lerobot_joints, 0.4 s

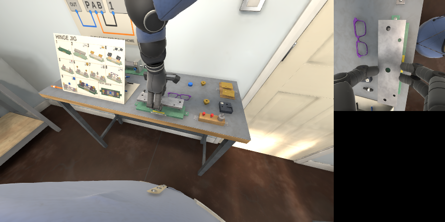R joints 141 -2 -108 124 -49 22 32, 478 206 65, 18 4 -98, -98 -11 -18, 46, tips 0 -35 161, 15 33 161, -15 34 161. Torso joints 463. Base. Camera 128 29 427, 61 25 -75, 38 -93 0
{"j1.pos": 141.2, "j2.pos": -2.2, "j3.pos": -107.9, "j4.pos": 123.8, "j5.pos": -49.3, "j6.pos": 21.9, "j7.pos": 31.9, "grip.pos": 30, "thumb_x.pos": 0.0, "thumb_y.pos": -35.4, "thumb_z.pos": 161.2, "index_x.pos": 15.2, "index_y.pos": 33.4, "index_z.pos": 160.7, "middle_x.pos": -15.2, "middle_y.pos": 33.6, "middle_z.pos": 161.4, "t1.pos": 463.2, "forward.pos": 0.0, "left.pos": 0.0, "turn_left.pos": 0.0}

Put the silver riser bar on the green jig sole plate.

{"j1.pos": 140.5, "j2.pos": -2.5, "j3.pos": -108.2, "j4.pos": 124.1, "j5.pos": -49.3, "j6.pos": 20.9, "j7.pos": 32.2, "grip.pos": 20, "thumb_x.pos": 0.0, "thumb_y.pos": -13.8, "thumb_z.pos": 146.9, "index_x.pos": 15.2, "index_y.pos": 18.3, "index_z.pos": 155.3, "middle_x.pos": -15.2, "middle_y.pos": 20.0, "middle_z.pos": 156.9, "t1.pos": 463.5, "forward.pos": -0.2, "left.pos": 0.1, "turn_left.pos": 0.0}
